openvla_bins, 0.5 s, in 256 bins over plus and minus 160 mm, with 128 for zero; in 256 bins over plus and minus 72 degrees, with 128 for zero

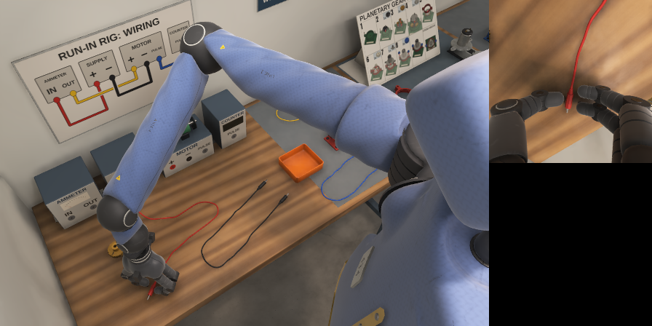R -262 350 1167, 2 66 75, 98 13 -15, 20, tips 0 -22 159, 15 20 160, -15 21 160. Base. Camera 1142, -3 -62 -79

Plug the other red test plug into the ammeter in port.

128 133 134 129 128 128 24 128 132 128 128 125 128 128 125 128 128 128 128
